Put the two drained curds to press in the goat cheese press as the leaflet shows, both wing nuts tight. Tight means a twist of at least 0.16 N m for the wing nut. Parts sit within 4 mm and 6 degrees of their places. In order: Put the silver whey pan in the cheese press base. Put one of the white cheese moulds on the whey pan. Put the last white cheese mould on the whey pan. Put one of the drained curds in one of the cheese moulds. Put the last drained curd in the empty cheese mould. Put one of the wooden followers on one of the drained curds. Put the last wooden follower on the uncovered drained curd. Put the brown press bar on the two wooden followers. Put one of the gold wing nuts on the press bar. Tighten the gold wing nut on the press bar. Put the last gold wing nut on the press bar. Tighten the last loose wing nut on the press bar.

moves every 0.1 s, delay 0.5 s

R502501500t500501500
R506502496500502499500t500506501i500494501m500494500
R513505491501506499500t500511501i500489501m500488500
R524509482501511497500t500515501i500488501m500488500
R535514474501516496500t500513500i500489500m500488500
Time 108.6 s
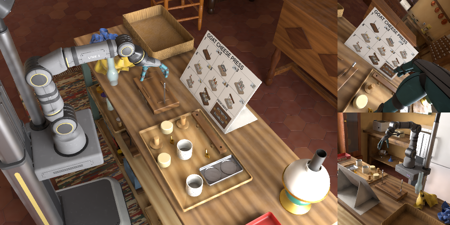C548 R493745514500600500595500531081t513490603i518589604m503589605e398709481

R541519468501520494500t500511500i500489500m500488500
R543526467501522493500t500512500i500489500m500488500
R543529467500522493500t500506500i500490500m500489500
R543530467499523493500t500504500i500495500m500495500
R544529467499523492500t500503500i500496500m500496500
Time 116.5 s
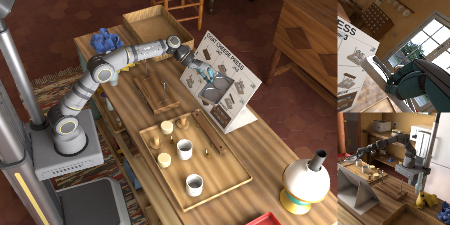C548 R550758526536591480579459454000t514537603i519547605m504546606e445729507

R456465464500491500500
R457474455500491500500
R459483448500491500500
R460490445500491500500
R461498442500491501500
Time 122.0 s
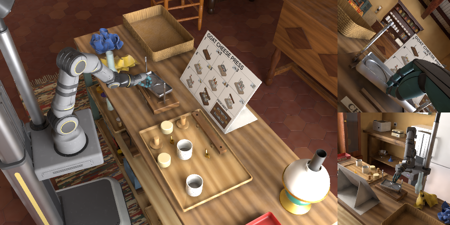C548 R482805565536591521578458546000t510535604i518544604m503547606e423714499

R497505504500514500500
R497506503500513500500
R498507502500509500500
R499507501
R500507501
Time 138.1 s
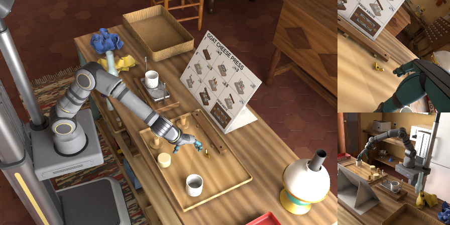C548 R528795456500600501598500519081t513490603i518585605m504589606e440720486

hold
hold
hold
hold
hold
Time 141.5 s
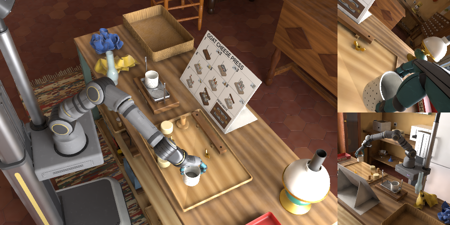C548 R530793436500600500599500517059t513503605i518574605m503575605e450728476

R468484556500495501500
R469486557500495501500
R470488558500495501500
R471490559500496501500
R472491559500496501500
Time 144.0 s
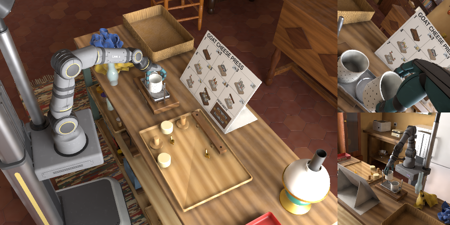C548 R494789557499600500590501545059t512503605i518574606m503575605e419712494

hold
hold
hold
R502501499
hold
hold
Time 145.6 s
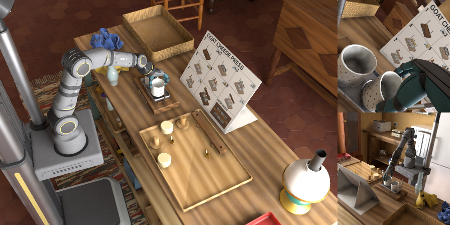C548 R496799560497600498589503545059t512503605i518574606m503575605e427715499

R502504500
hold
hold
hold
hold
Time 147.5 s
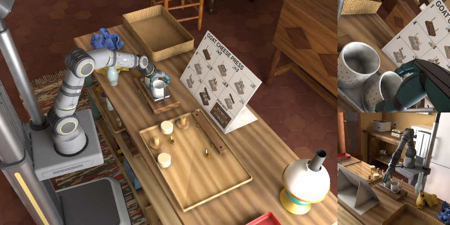C548 R497802561497600498589504545059t513503605i517574606m504575605e429717501

hold
hold
R501501500t500516500i500489500m501495499
hold
R502502501500500501500
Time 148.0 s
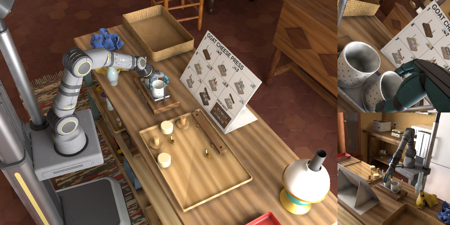C548 R496802561500600499589500545059t513503605i517574606m504575605e428716501

R503502501
R504502502
R504502502
R504502502
hold
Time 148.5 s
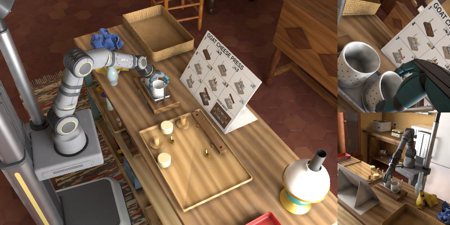C548 R497802561499600499589502545059t513503605i517574606m504575605e428716501

hold
hold
hold
R503502500
R504502501
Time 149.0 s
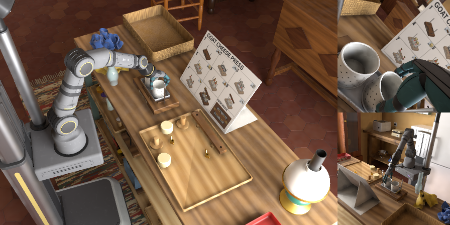C548 R497802561498600499589502545059t512502605i517574606m504575605e429717501

hold
R504501501
hold
R503501500
R503501500t502517500i499490500m499496500
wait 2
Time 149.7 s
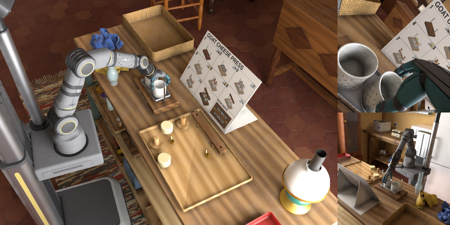C548 R498802562498600499589503545059t512502605i517574606m504574605e430717502

R502501500500500499500
R501502499501500497500
R500502498502500496500
R499503498503500495500
R499503498503500496500
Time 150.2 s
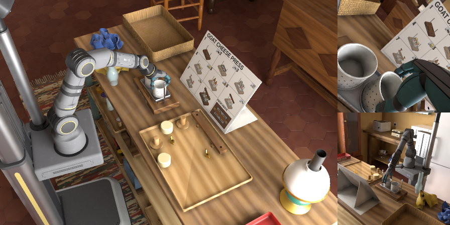C548 R498802562498600499589503545059t512502605i517573606m503574605e430717502

hold
hold
hold
hold
R502501499t500508501i500495500m500498500
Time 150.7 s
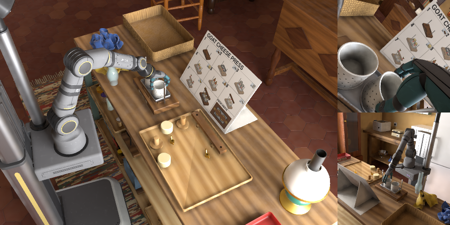C548 R497803561503600501589497545059t513502605i517573606m503574605e428717502

Rt500499500i500499500m500499500
Ri500501500m500501500
R502501500t500499500i500502500m500502500
Rt500499500i500502500m500503500
R502499500t500498500i500503500m500503500
R502491500t500492499i500507500m500511500
R502481498t500491499i500508500m500511500
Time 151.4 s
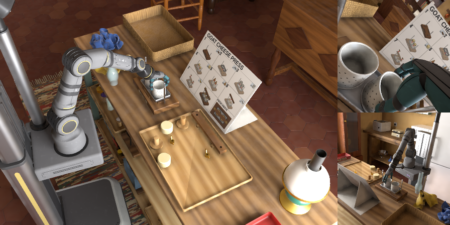C548 R497803561504600502589496545061t513501605i517574606m503575605e427716502

R504467491500501500500i500507500
R506458482500502501500i500505499
R508457467499503501500
R510464454499503502500
R511477443499504502500
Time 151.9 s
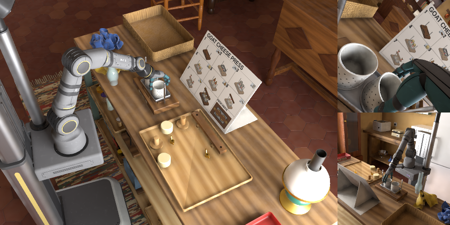C548 R497801561504600502589496545074t513495605i517581606m503583606e427716501

R511490437500504502500
R511503435500505501500
R510513436499505501500
R508527443499505502500
R506540450499504502500
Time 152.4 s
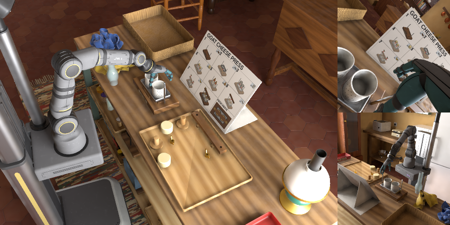C548 R499784549503600501591497542081t513490604i517588605m503588605e420712493

R506551459499504502500
R508555465499504501500
R511550474
R513541482
R511526491
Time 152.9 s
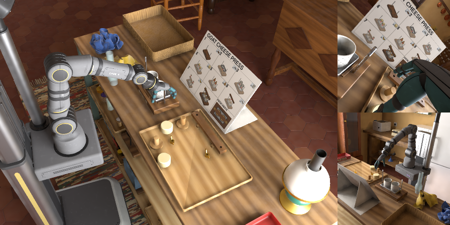C548 R503788522501600501594499535081t513490603i517588605m503588605e414710487

hold
R503504501
hold
hold
hold
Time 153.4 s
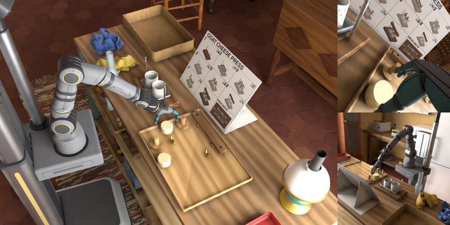C548 R506808509500600500595500531081t513490603i517588605m503588605e425712486

hold
hold
R501500502
hold
R501501502
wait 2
R501508502t500509501i500494501m501495500
R501515502500501500500t500515501i500489501m501489500
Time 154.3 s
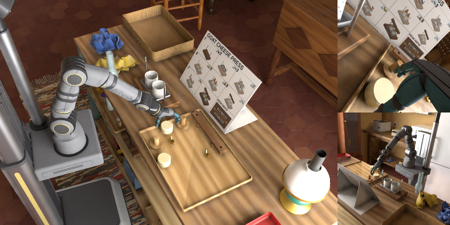C548 R507810509500600500595500532081t513490603i517588605m503588605e427713486

R501517502t500514501i500488500m500488500
R502513502t500511500i501490500m500488500
Rt500504500i501490500m500488500
Rt500499500i500496500m500495500
Rt500501500i500501500m500501500
Rt500509500i499500500m500501500
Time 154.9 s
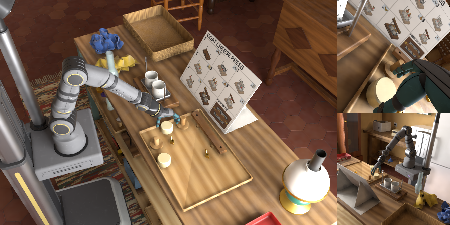C548 R507812509500600500595500531072t513498605i517581606m504583605e429714486

Rt501516499i500496500m500497499
Rt501517498i500491499m500495499
Rt501514498i500490499m500494499
Rt500514498i500489499m500493499
hold
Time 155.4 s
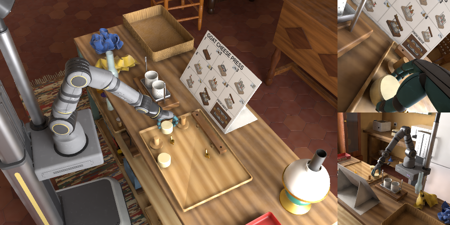C548 R507815509500600500595500531055t513505605i518572606m503572605e431715485

R501499501
R501492501
R501483502
R500468504500498500500
R498456506500497501500
R493448512500495501500
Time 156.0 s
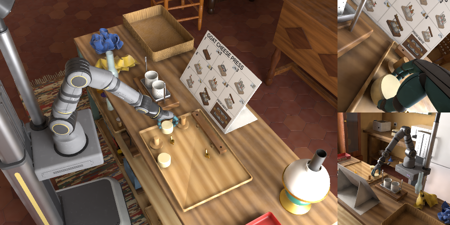C548 R507815509500600500595500531051t513508604i518572605m503571605e431715485

R489446518500494500500
R482450527500493500500
R477457534500493500500
R473466542500493501500
R472475548500493501500
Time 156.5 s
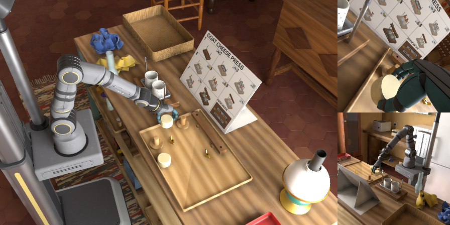C548 R506803511500600500594500533051t513508604i518571605m503571605e424712487

R473483553500493501500
R476490556500493500500
R482496559500493500500
R488502561500493500500
R494509562500493500500
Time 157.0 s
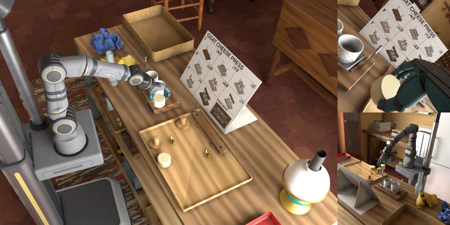C548 R496783524500600500590500543051t513508604i518571605m503571605e409709485

R498514562501493500500
R500519561501493500500
R501521558501494500500
R502521550
R503519540
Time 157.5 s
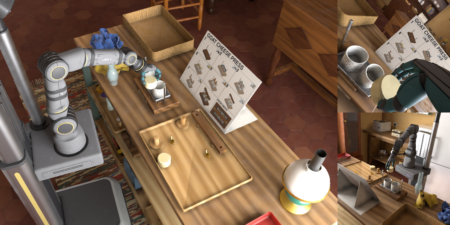C548 R487780549500600499586500552051t513508604i518571605m503571605e410710487

R503513524
Rt502515499i499491500
hold
hold
hold
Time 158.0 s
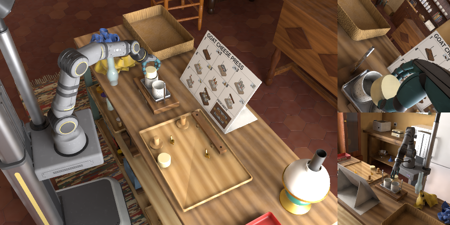C548 R487788574500600499581501558051t513508604i518571605m503571605e424714498

hold
R502501499
Rt499515498i499490499m501494499
hold
hold
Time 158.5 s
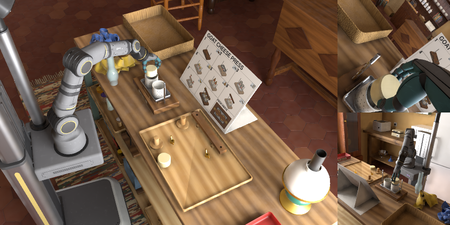C548 R487790578500600500581500559051t514508605i518572605m503571605e427716502

hold
R502503499
R502505499
R502507499
R501507499
R501508499
R501508500
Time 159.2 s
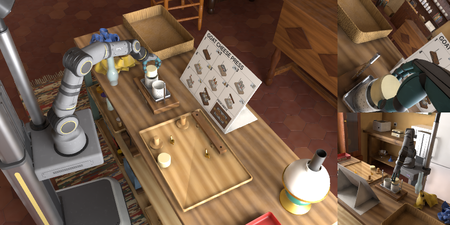C548 R488790578500600500581500559051t512508604i518571605m503571605e427716502

R502508500
R502507500
R502507500
R502507500
R502507500
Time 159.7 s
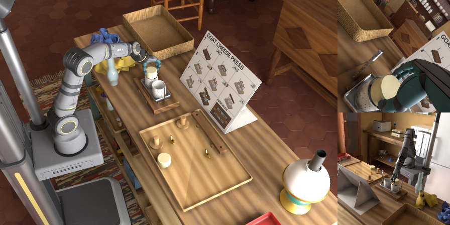C548 R487793578500600500581500559051t512508604i517571605m503571605e428717502

R501507500
R501505500
hold
hold
hold
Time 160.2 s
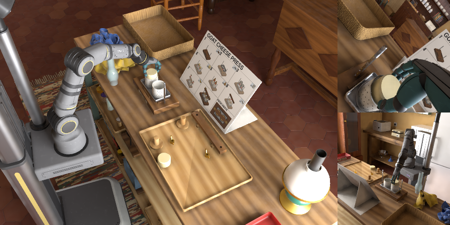C548 R488796578500600500581500559051t512508604i518571605m503571605e428717503

Rt501508500i500495500m500497500
R502500499t501500500i500499500m500499500
Rt500499500i500501500m500501500
Rt500499500i500502500m500502500
Rt499499500i500503500m500503500
R502499500t499498500i500503500m500503500
R502491498t500492500i500508500m500508500
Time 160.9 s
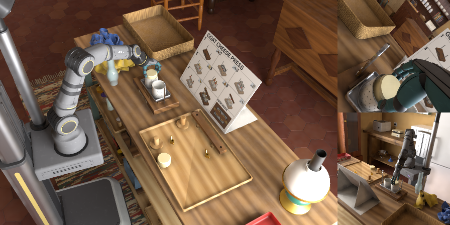C548 R488797578500600500581500559051t512508604i518571605m503571605e429718504

R502482494t500488500i500512500m500513500
R504470482500502500500t500487499i500509500m500512500
R506463468500505501500i500506499m500508500
R509461455500507501500
R509464447500508501500
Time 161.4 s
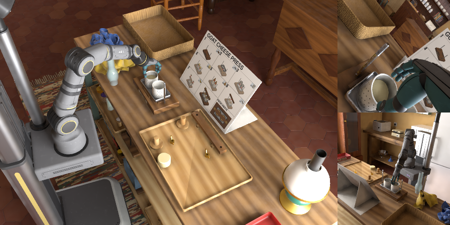C548 R488797578500600500581500559057t512505604i518575605m503574605e429717504

R510472440500508500500
R511480436500509500500
R512491433499509501500
R512500432499509501500
R512509433499508501500
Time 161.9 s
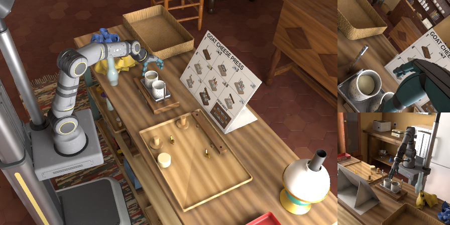C548 R489784569500600500584500555081t512491604i518586605m503588605e422713496

R511516434500508500500
R511522435500508500500
R510527436500509500500
R511530438499509500500
R510532439499509501500
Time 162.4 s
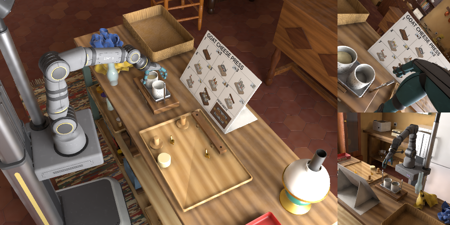C548 R493776541500600500590500544081t512490603i518586605m503589605e409709487

R510534439499508501500
R510534439500509500500
R510534439500509500500
R511533439499508500500
R510533439499507500500
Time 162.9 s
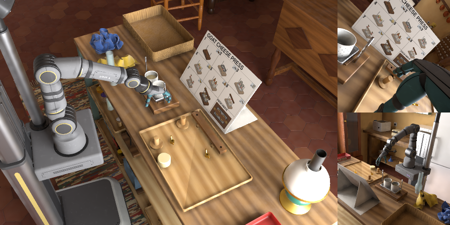C548 R497785512500600501595500532081t512490603i518586605m503589605e405709483

R510532440499505500500
R509528447
R508523457
R506514473
hold
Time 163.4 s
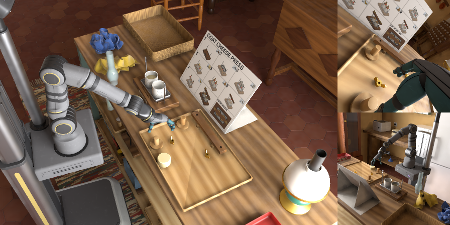C548 R501799486499600501598500519081t512490603i518586605m503589605e413710482

hold
R501501500
hold
R501503500t501502501i500499500m500498500
R502509501500501500500t500507501i500493500m500492500
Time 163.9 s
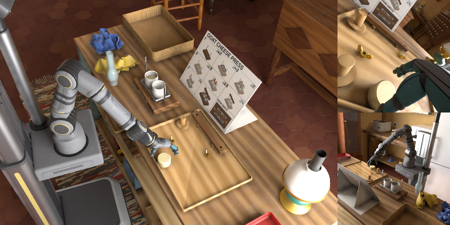C548 R504810465499600500599501515081t512490603i518586605m503589605e426713481

R502516501t500511501i500490500m500488500
R502517501500501500500t500511501m500488500
R501513500t500509500i500492499m500488500
R501507500t500506499i500491500m500490500
Rt500503498i500496500m500495500
Rt500498500i500500499m500499500
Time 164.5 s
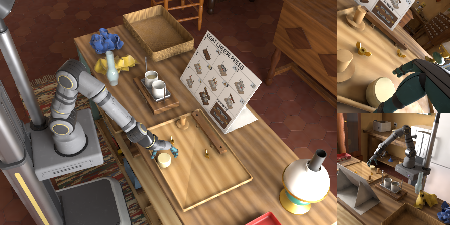C548 R504811464500600500599500515080t513492604i518583606m503586605e427713480

Rt500503501i500498500m500499500
Rt501510501i500494500m500497500
Rt501514500i500490500m500495499
hold
R501500500i499490499m500494499
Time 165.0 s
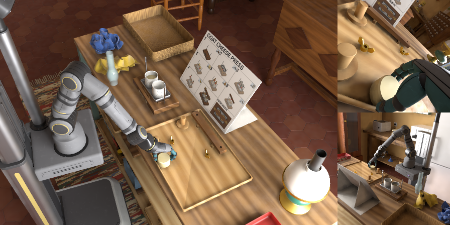C548 R504815464500600500599500514054t513504605i518570606m503570606e430714480

R501493502t500513499
R500484505
R497471513500499500500i500491499
R494460521500497500500
R492454530500495500500
R490452535500495500500
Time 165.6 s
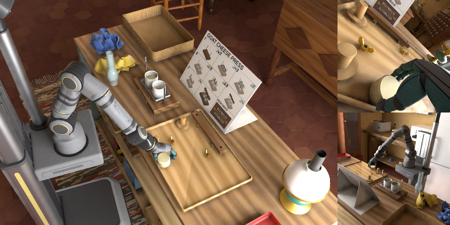C548 R504815464500600500599500514051t513505605i518569605m503569605e430714480

R487454539500494500500
R486456543500494500500
R484462547500494501500
R484467551500495501500
R483475555500495501500
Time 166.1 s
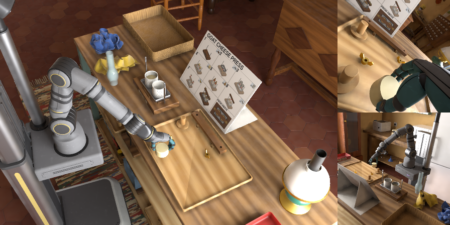C548 R502802471500600500599500517051t513505605i518568605m503568605e418711481

R484481558500494500500
R484488560500494500500
R485494562500494500500
R487499563501494500500
R489504563501494500500
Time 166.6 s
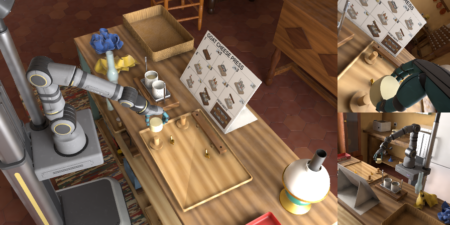C548 R495783490500600500597500526051t513505605i518568605m503568605e400709481

R491508563501494501500
R494512563500494501500
R500518562500494500500
R508522560501494500500
R519524555501495500500
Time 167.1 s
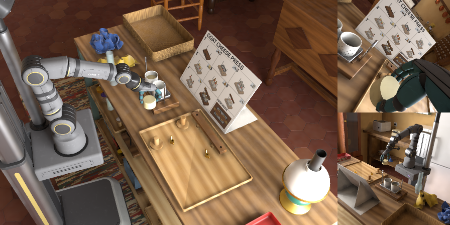C548 R488777516501600499594500534051t512505605i518568605m503568605e395710483

R529523550501496500500
R532519542
R530514533
R520509519
hold
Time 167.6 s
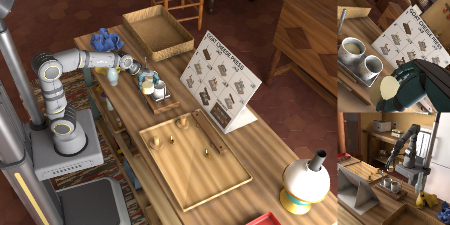C548 R486783543500600499591500542051t512505605i518568605m503568605e407709488

hold
R503501500
R502501500
hold
R501503500
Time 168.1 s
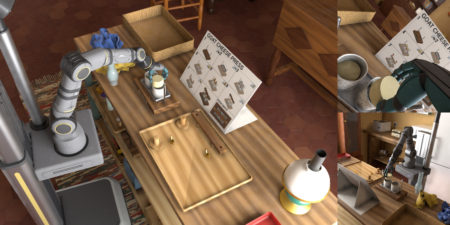C548 R497790561500600500589500545051t512505605i518568605m503568605e428715493

R501505500
R501507500
R501508500
R502508500
R502508500
R502508500
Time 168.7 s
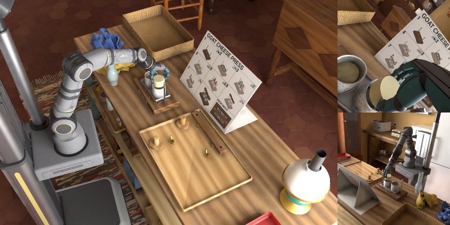C548 R498790561500600500589500545051t512505605i518568605m503568605e429715494

R501508500e497498496
R501507500
R502507500
R502507500
R501507500
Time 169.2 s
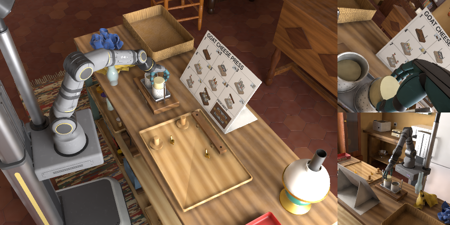C548 R498793561500600500589500545051t512505605i518568605m503568605e430715494

R501506500
hold
R502502500
hold
hold
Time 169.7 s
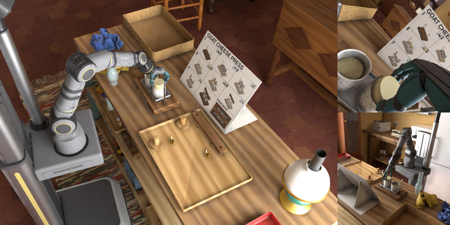C548 R498796561500600500589500545051t512505605i518568605m503568605e431716494

Rt500510500i499494500m501497500
R501500500t500503500i500498500m500499500
Rt500499500i500501500m500501500
Rt500499500i500501500
Rt500498500i500502500m500502500
R502499500t500498500i500502500m500503500
R504494496t500496500i500506500m500506500
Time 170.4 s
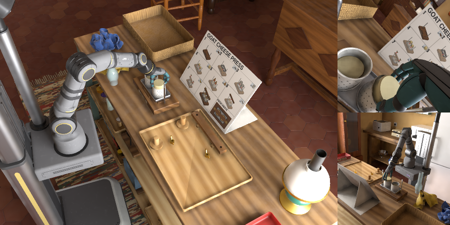C548 R498797561500600500589500545051t512505605i518569605m503569605e432716494

R506488491t500497500i500507500m500507500
R511481480t500499500
R516477469500499501500t500501500
R522479458
R527485453
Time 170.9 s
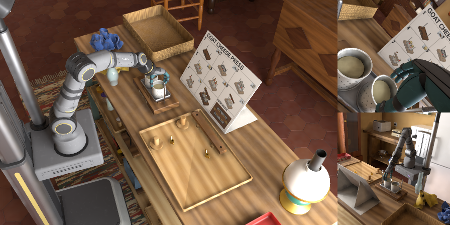C548 R497797561500600500589500545056t512502605i518571605m503571606e432716494

R532496451500499500500
R535506451
R536517453500499500500
R534526456
R532534460500499500500
